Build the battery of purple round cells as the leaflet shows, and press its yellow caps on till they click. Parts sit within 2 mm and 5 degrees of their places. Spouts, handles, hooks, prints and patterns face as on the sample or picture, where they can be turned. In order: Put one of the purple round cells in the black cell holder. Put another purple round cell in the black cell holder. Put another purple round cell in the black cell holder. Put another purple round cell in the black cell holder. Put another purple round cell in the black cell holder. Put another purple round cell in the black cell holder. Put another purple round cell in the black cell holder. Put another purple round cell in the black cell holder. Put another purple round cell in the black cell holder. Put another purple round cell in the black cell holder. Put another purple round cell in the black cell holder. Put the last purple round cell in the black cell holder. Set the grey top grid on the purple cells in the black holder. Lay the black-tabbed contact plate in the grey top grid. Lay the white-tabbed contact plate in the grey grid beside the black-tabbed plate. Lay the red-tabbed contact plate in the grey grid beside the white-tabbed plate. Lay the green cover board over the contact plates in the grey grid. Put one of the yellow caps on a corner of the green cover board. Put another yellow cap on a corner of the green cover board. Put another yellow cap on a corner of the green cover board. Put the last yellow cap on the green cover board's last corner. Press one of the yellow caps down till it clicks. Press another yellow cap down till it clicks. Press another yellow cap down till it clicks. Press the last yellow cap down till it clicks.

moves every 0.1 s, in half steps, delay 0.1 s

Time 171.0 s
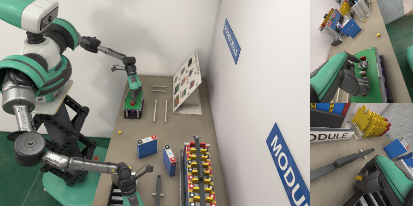C541 R491736347499600500545500411004t515534624i516560626m506545563r490542557l478541551e401657368 L474724523503600503469498595047t515489624i515399625m507455563r489457556l478458551e402675597

R500382503500494500500 L498500501t500503500i500499499
R499388518503490500500 Lt500513500i500495498m500501504r500502503l501502502
R498398542503488500500 Lt501519499i501494498m500501506r501503504l501502503
R495420572500488500500 L500498500t501518499m500500506r500502507l501502504
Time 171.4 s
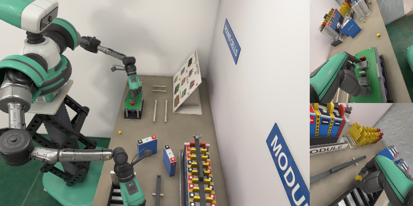C541 R491714349500600500549500413004t515534624i516560626m506545563r490543556l478542551e395649363 L474724523503600502469499595055t515497625i515398625m507456565r490458558l478460552e402675597

R494450596500486500500 Lt500511498m500500506l500501505
R493476612500484500500e506494501 L500496500i500498499m500500505r500500504
R494494616501484502500e514500505 L500496500m500501504l500499503
R494504619501484502500 L501486502t500501500r500500502l501500502
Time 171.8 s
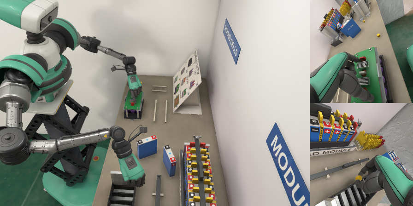C541 R489704369500600500558500418004t515534624i516560626m506545563r490543556l478542551e393646362 L474724523503600502469499595071t515512623i516396624m507456572r490460564l478461558e402675597

R494508619501484502500 L501470502i500498499r500500502
R494510619500482500500 L509448505500498500500
R494508619500482500500 L525426513500496500500
R494508619500482500500 L540412522500492500500
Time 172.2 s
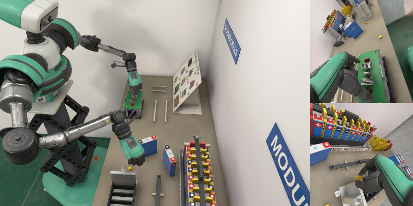C541 R488706393500600499567500426004t515534624i516560626m506545563r490543556l478542551e398649364 L475716524503600502468499595070t515512623i516399625m507457574r490460566l479461559e403673598

R493508617501482502500e544520527 L551406526500490500500
R493510617501480502500e546518530 L555404528501490502500
R494508616502480499500e548522536 L556404530501488502500
R494508619502480499500e550526542 L556406530500488500500
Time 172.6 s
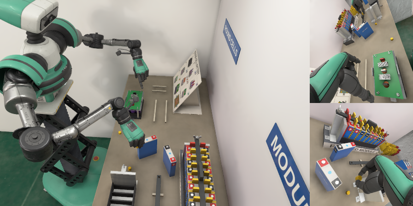C541 R486707417499600500576500435004t515534624i516560626m506545563r490543556l478542551e407653370 L485697530502600503462498593069t515512623i516399625m507457574r490460566l479461559e410668598

R493508617500482500500e553526548 L557406531502488499500
R493506617500482500500e553526555 L556406530502488499500
R494508616500482500500e552524561 L556410530500490500500
R493508617503482500500e550522565 L551424526500492500500
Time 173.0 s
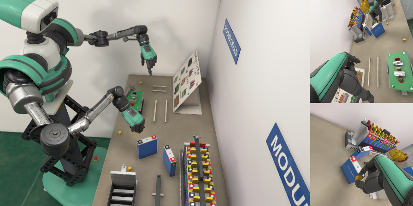C541 R485709441500600500584500446004t515534624i516560626m506545563r490543556l478542551e418659380 L497678536502600503454498589069t515512623i516399625m507457574r490460566l479461559e419663594

R494508619502482499500e548522571 L540446522
R493508617500484500500e547520577 L525468513
R493508617500484500500e544518582 L511486507
R493508617500486500500e538516584
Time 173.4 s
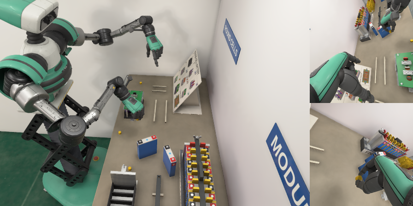C541 R483711465500600500590500456004t515534624i516560626m506545563r490543556l478542551e428663394 L504668540502600503452498588069t515512623i516399625m507457574r490460566l479461559e426658591

R493510617502486499500e533514588
R493516615502486499500e526512589
R494526609502488499500e519514589
R495534591500492500500e509514577
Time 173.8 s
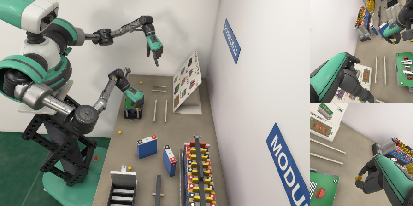C541 R482713486500600500593500464004t515534624i516560626m506545563r490543556l478542551e435666412 L504668540502600503452498588069t515512623i516399625m507457574r490460566l479461559e427658591

R496540559500494500500
R498532530
R497516510
hold
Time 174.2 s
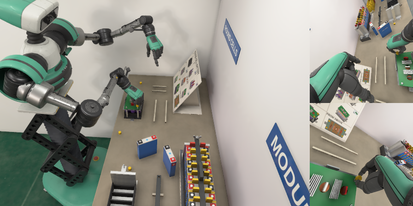C541 R481720500500600500595500468004t515534624i516560626m506545563r490543556l478542551e436669424 L504668540502600503452498588069t515512623i516399625m507457574r490460566l479461559e427658591

hold
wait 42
R500500500
R500502500501500502500
R500506500
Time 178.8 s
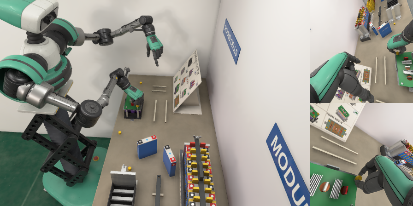C541 R481721500500600500595500468004t515534624i516560626m506545563r490543556l478542551e435669424 L504668540502600503452498588069t515512623i516399625m507457574r490460566l479461559e427658591

R502510499
R500514500
R500512500
R499508498
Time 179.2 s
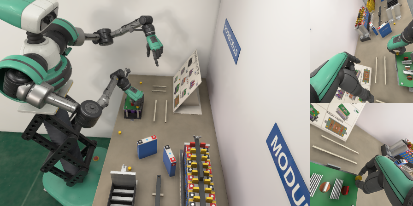C541 R481723500499600500595501468004t515533624i516560626m506545563r490543556l478542551e435670425 L504668540502600503452498588069t515512623i516399625m507457574r490460566l479461559e427658591

hold
hold
hold
hold
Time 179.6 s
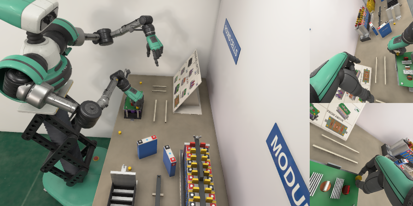C541 R481724500499600500595501468004t515533624i516560626m506545563r490543556l478542551e435670424 L504668540502600503452498588069t515512623i516399625m507457574r490460566l479461559e427658591

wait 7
R502502499t501508498i501491497
Rt500501500i500498500
Rt500499500i500501500
R499500498t500499500i500502500
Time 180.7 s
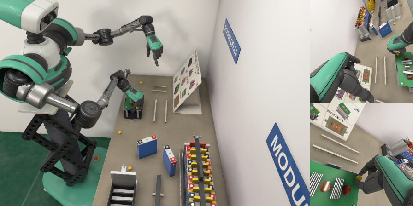C541 R481724500499600500595501468005t515532625i515560626m506545563r490543556l478542551e435670424 L504668540502600503452498588069t515512623i516399625m507457574r490460566l479461559e427658591

R499498498t500499500i500502500
Rt500498500i500503500
R500496500t500493500i499507500m500499503r500498502l500499502
R500492500t500491500i499509500m500498504r500499503l500499503
R500480500m500497505r500498507l501498506
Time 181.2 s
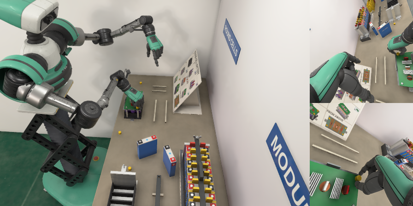C541 R481723499499600500595501468011t515529625i515564626m506545564r490543556l478542551e435670424 L504668540502600503452498588069t515512623i516399625m507457574r490460566l479461559e427658591

R496472495t500497500m500500506r500500505l501499503
R478484472m500500505r500499502l501498504
R457506445m500501504r500500502l501499503e487504441
R443528427e477510424
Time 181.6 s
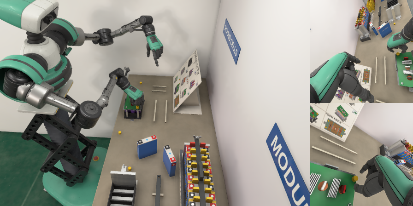C541 R479719498499600500595501468020t515522625i515572626m506543571r490542562l479540556e435669422 L504668540502600503452498588069t515512623i516399625m507457574r490460566l479461559e427658591

R441540424m500500502r500500502l500500502e468512423
R441548424m500501502r500500502
R442550426
R446550431r500499501
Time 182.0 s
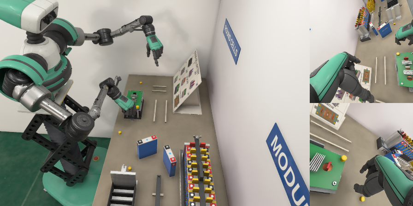C541 R468727482500600501595501468020t515522625i515572626m506543573r490541564l479539559e429672406 L504668540502600503452498588069t515512623i516399625m507457574r490460566l479461559e427658591

R450548435r500499501
R462542451e470502458
R474534467e480500475
R488520484
